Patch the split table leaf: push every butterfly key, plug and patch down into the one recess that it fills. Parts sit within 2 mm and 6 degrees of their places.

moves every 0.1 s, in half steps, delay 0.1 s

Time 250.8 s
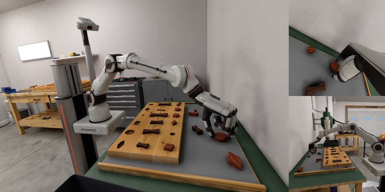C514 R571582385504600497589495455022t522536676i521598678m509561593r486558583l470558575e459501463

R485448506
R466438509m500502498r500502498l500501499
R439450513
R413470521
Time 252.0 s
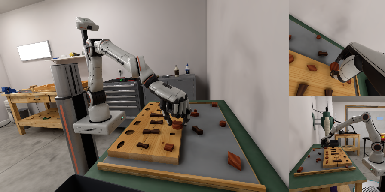C514 R526569395506600496589493455024t522536676i521598678m509564589r486560580l469559572e427474483

R399500524
R398500522
R398500522
R399502524
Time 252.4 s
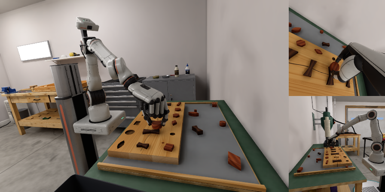C514 R504569400506600496589493455024t522536676i521598678m509564589r486560580l469559572e416469494

R399502524
R402506522
R420516517
R443526513
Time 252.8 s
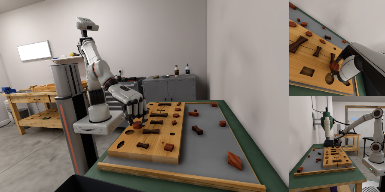C514 R482569405506600496589493455024t522536676i521598678m509564589r486560580l469559572e408467505

R470524508
R489518501
Rt500511498r499501499
hold
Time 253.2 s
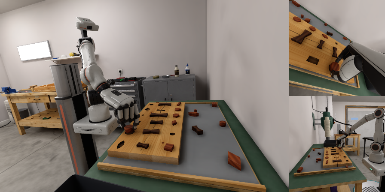C514 R474574407505600497589494455024t522536676i521598678m509564589r486560580l469559572e407467507

R500500500499500503500
hold
hold
hold
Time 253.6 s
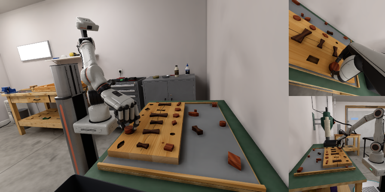C514 R474575406504600497589495455024t522536677i521598678m509564589r485561579l469559572e407467506

hold
hold
hold
R501500502
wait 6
R500500500
R502502499
R502504499
R500506500
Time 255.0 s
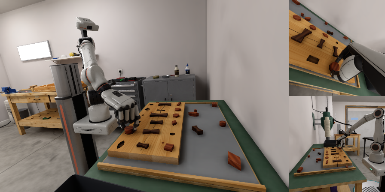C514 R474575406503600497589496455024t522536677i521598678m509564589r485561579l469559572e407467506

R498506501
R498506501
hold
Rt499511498r500501500
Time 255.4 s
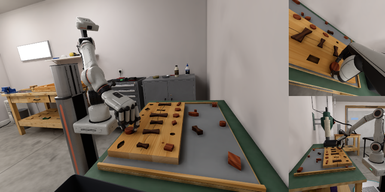C514 R474576407504600497589495455024t522536677i521598678m509564589r485561579l469559572e407467505

hold
hold
hold
Rt499506499i501494499
Rt501500500i500499500
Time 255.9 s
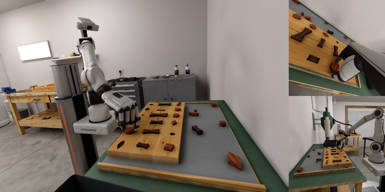C514 R474576406503600497589496455024t522536677i521598678m509564589r486561579l469559572e407467505

Rt500499500i500501500
Rt500498500i500501500
Rt500498500i500502500
Rt500497500i500503500
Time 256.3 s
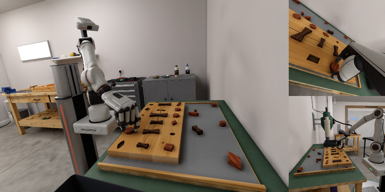C514 R474577406503600497589496455027t522534677i521600678m509564589r486561579l469559572e407467505

Rt500496500m500499502r500499501l500499501
Ri500501500m500499507r500496504l501497504
Rm500497511r500497509l502496506
Rm500498511r500500507l501498507
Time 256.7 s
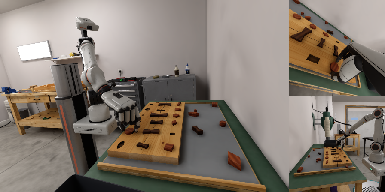C514 R474577406503600497589496455031t522531677i521602678m509563593r486558582l469557575e407467505

R500494500t500498500i500502500m499500508r500500505
R498484501m500500503r500500503l501499503
R491478505503500501500m500500503r500500503l501500502
R483478510503500505500r500500503l501500503
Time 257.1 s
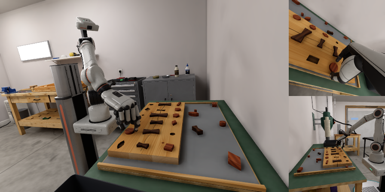C514 R474575407503600497589496455033t522529677i521604678m509562603r486558589l470555581e407467506

R474486515505500509500m500500502r500500503
R469496517507500512500l500500502
R471506514506500510500r500499502
R482512508504500507500
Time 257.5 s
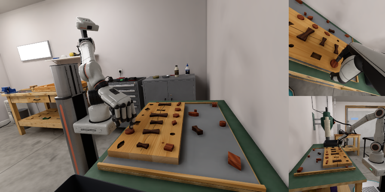C514 R468573410497600501589503455033t522529677i521604678m509561605r486558593l470555584e406467509

R493512504
hold
hold
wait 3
R505492502t500505500i500495500
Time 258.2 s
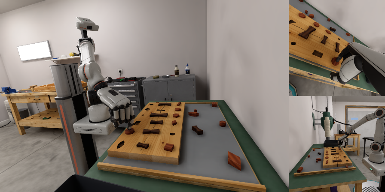C514 R466574410496600501589504455033t522529677i521604678m509561605r486557594l470555584e406467510

R517482502
R545478503500502500500t500505500i500495500
R573484503t499500500i500499500
R591492502499504498500t500503499i500496499r500500499
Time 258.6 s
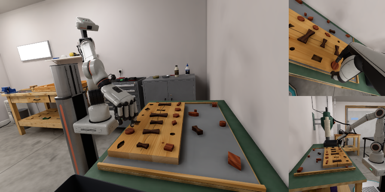C514 R473570411495600502589505454026t522534677i522600678m509561605r486557594l470555584e406467509

R600498504498504497500t500502500i500498500r500500501
R605498504498504497500t500503500i500498500r500500499
R607498503497504495500t500506499i500494499m500500497r500501497l501501498
R607498503497504495500t500501500i500499500m500500501r499500500l501500500
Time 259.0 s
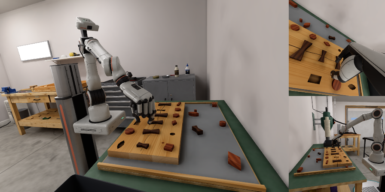C514 R495570411496600501587504451022t522536677i522598678m509561605r486557593l470555584e410468503

R605498504497504495500t500502500i500498500m500500501r500500501
R605498504497506495500t500505499i500495499m500501498r500500498l500500498
R606498505499506494500t500498500i500501500m499501501r500500501l500500501
R608498504497504495500r500500501
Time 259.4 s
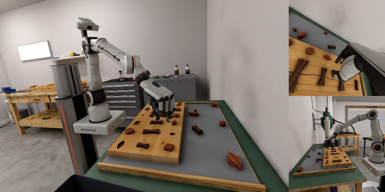C514 R518570412497600501585503448016t522541676i522593677m509562603r486557592l470556583e419469495

R604500502497504495500i499504501
R605500504497504495500m500500501
R605498504497504495500
R605498504496504493500
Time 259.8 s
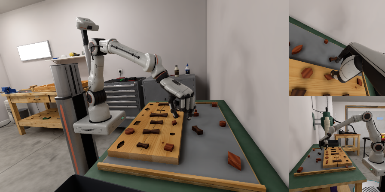C514 R539570412499600500584501446022t522536676i522597678m509562605r486557594l470556585e432474488

R602498503496504493500
R605498504497504495500
R605498504497506495500
R607500503
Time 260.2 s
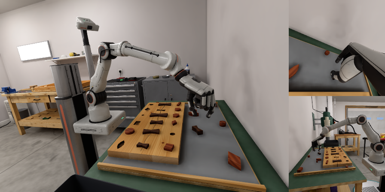C514 R565570413501600498582498443022t522536676i521597678m509562606r486557594l470556585e446481483

R601502501497504495500
R583514502497504495500
R560526501
R532526500
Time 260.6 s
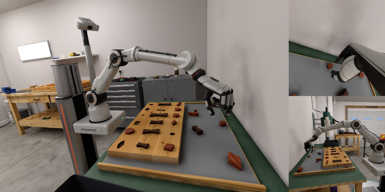C514 R584571413502600498580497440022t522536676i521597678m509562606r486557594l470556585e462494479

R512520498
R501508497498502497500
hold
hold
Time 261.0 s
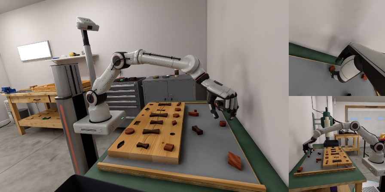C514 R588576413503600497580495440022t522536676i521597678m509562606r486557594l470556585e465497478

hold
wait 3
R496496500
hold
hold
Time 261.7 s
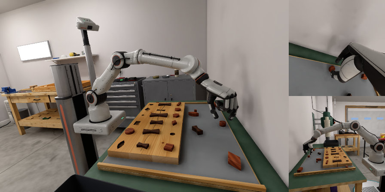C514 R588576413504600497580495440022t522536676i521597678m509562606r486557594l470556585e465497478

hold
R498514501
R498530501t500503500i500496499m500500499r500500499l500500499
R498532501t500501500i500498500m500500499r500500501l501500500
R498520501t500502500i500498500r500499500
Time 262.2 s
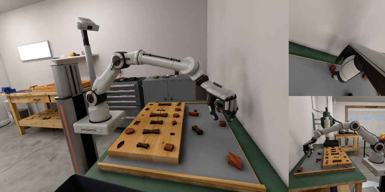C514 R588579413503600497580495440022t522536676i521597678m509562605r486557594l470556585e466498478

R498508501t500505499i501494499m500500498r500500498l501500498
R498502501t500499500i500499500m500500501r500500499l499500500
Rt500503499i500496499m500501500r500501499l500500499
Rt499499501i499501501m500500502r500500501l500500501
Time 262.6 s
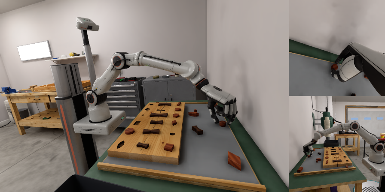C514 R588582413504600497580495440016t522540676i522592677m509562604r486557592l470556583e466498478

Rt500502501i500497501r500500501
Rt500502501
Rt500504500i500494500
Rt500505500i500493500
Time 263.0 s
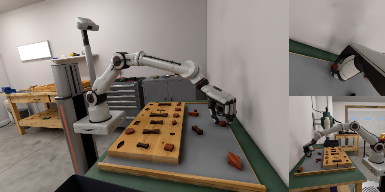C514 R588582413504600497580495440015t521541677i522591679m509561605r486557593l470555584e466498478

Rt500501500i500496500
Rt500504499i500494498m500500499r500500499
Rt500509497i501490496m500500496r500500496l501501497
Rt501514496i502488496m500499495l501501496
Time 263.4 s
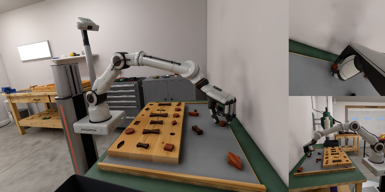C514 R588582413504600497580495440012t521541677i522588679m509562605r486557593l470555584e466498478

Rm500500495r500500496
Rt501514497m500500495r500500496l501501496
Ri502488497m500500495r500500496
Rm500500496r500501496l500501497
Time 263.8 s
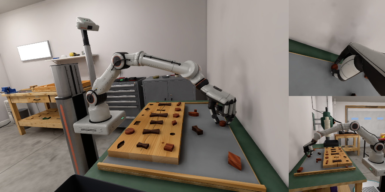C514 R588582413504600497580495440011t522543676i522587678m509562598r486557588l470557579e466498478

R497494499m500500496r500501496l500501497
R497484499m500500496r500501496l500501497
R497468502
R490448510m500501496r499501497l500501497
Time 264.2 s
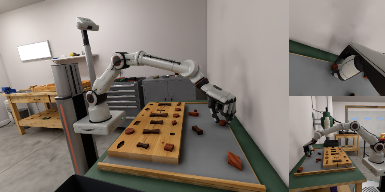C514 R588580413504600497580495440010t522543677i522588679m509562593r486558583l470558575e466498478

R480436522
R460448543
R442468564m500501498r500502499
R433486574
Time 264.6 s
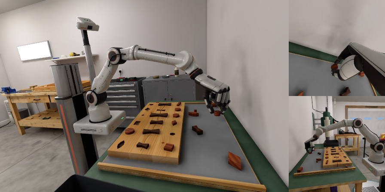C514 R582570420504600496580494440011t522543677i522588679m509563590r486559580l469559573e459490482

R430496576
R429502574
R430502576502498503500
R432500575t501512497r499501499
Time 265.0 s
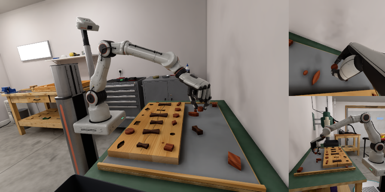C514 R567568436505600496580493440011t522543677i522588679m510564589r486560580l469559573e444478492

R431500577
R430500576
R430500576
R430502576503500505500
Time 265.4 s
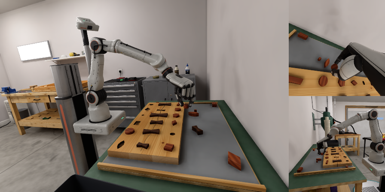C514 R554568450505600496580493440011t522543677i522588679m510564589r485561579l469559573e429471501

R430500576
R432500575
R430500576
R430502576
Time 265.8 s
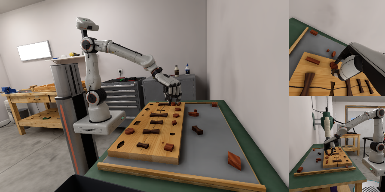C514 R537568469504600496580494440011t522543677i522588679m510564589r485561579l469559573e413468507

R432502575
R436502570
R439502568503500505500
R443500562
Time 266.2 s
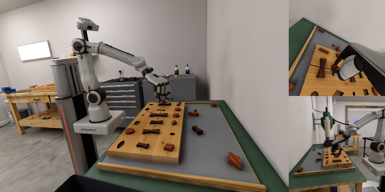C514 R523568484504600496580494440011t522543677i522588679m510564589r485561579l469559573e396468510

R449500556
R455502550
R459504546
R464508538
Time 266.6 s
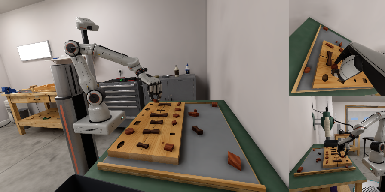C514 R512568496503600496580495440011t522543677i522588679m510564589r485561579l469559573e384470507

R470512533
R480516525
R485518518
R491518509
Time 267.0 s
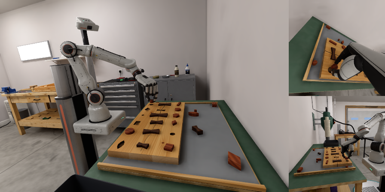C514 R506571502503600496580496440011t522543677i522588679m510564589r485561579l469559573e379472504

R497516502
hold
R500502500
hold
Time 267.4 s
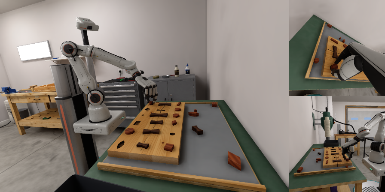C514 R505574503502600497580497440011t522543677i522588679m510564589r485561579l469559573e380471504

hold
hold
hold
hold
R501500497
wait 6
R500502500
R498506501
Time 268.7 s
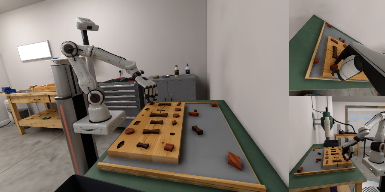C514 R506574503502600497580497440011t522543677i522588679m510564589r485561579l469559573e380471504

R498506501
R500506500
R500506500
R499506498
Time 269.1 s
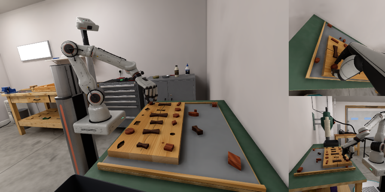C514 R505575504502600497580497440011t522543677i522588679m510564589r485561579l469559573e381471504

R499504498
hold
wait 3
Rt500506498i500493498
Rt500499500i500499500
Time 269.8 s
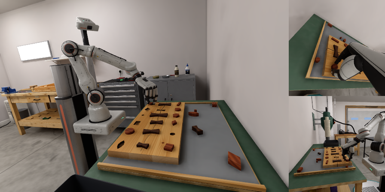C514 R505576504502600497580497440011t522543677i522588679m510564589r485561579l469559573e381471504

Ri500501500
Rt500499500i500502500
Rt500498500i500502500
Rt500497500i500502500
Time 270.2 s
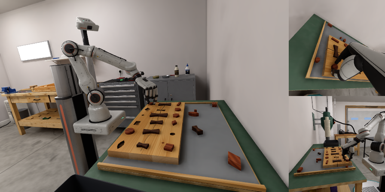C514 R505576504502600497580497440013t522542677i522590679m510564589r485561579l469559573e381471504

Rt500494500i500505499m500499506r500500504l501498503
Rt500494500i500503499r500498505l501496505
Rm499499511r500497510l501497507
Rt499496500i499500500m499499508l500499504
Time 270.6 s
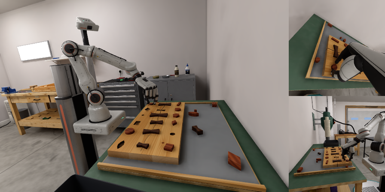C514 R505576504502600497580497440019t522538676i522594678m510563593r486560583l469557575e382471504

R499494498t499495500i499502500m499501506r500500505l501500503
R497484499t499495501m500500503r500500503l501500502
R493478504501500502500t500500501i500501500m500500503r500500503l501500502
R487478510505500504500t500503500m500500503r500500503l500500503
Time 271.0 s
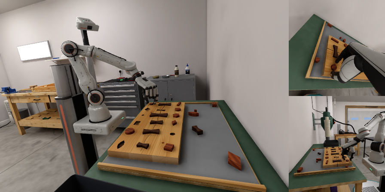C514 R505575504502600497580497440025t521533676i521597678m509562601r486558590l470556581e381471504

R481486515506500506500t501504500i500499500m500500503r500500502
R477496517507498508500m500500503l500500503
R479506516506498506500m500500502r500499501
R487512510505500504500t500501500l501500501
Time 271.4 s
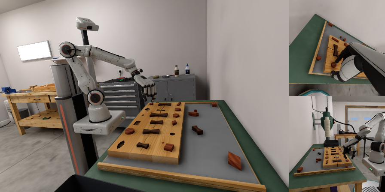C514 R501572507498600500580502440022t521536677i522597678m509561605r486558593l469556584e377472503

R495512503
R499506498
hold
hold
hold
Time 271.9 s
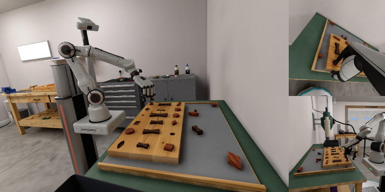C514 R500573508497600502580504440021t522537677i522596678m509561605r486557594l470556585e377473503

hold
R504492503501498502500i499500500
R509482509500494500500
R527478519498484497500
R544484530495476496500
R556492540496470493500
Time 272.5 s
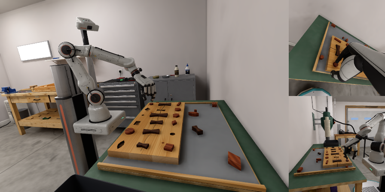C514 R502571510498600501584503445021t522537677i521596678m509561605r486557594l470556585e377472502

R561500544497466490500
R553514537497470490500
R538526527500478491500
R521526513502488495500
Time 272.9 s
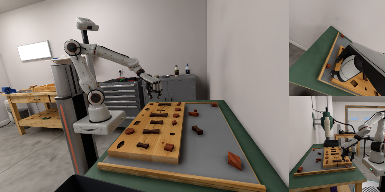C514 R514570518502600498593498464021t522537677i521597678m509561605r486557594l470556585e387470504

R506518503503496496500
R500510500
hold
hold
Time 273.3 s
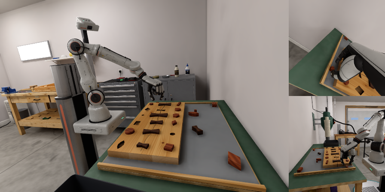C514 R518576521504600498596495471021t522537677i521597678m509561605r486557594l470556585e391469505

R499498498
hold
hold
R501514497t500501500i500499500
R501530497t500505499i501496499m500500499r500500499l500500499
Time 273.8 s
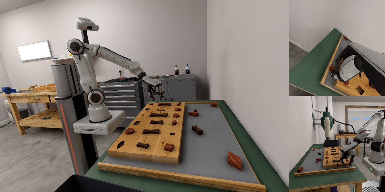C514 R518576521505600498596495471021t522537677i521597678m509561605r486557594l470556585e390469505

R499532498500500500500t500503500i500498500m500501500r500501500l501500500
R499520498t500505500i500496500r500501500l501500500
R497510499m500500501
Ri500496500
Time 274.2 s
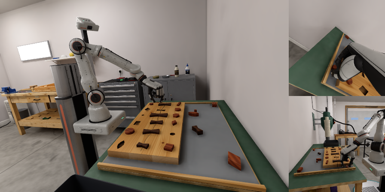C514 R518582521505600498596495471017t522540677i522594678m509562605r486557594l470556584e394468506

R500498500t500504499i500496499m500500499r500500499l500500499
Rt500501500i500498500m499500500r500499500l499500500
Rt499504500i500496500
Rm500500501l500500501
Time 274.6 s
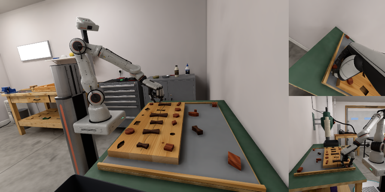C514 R518582521505600498596495471010t522544676i522590678m509562605r486557593l470556584e394468506

Rt500504500i501496500m500500501
Rt500504500i500495500
Rt500502499i500498499l501500500
R499500498t501507498i501493498m500500496r500501497l501500497
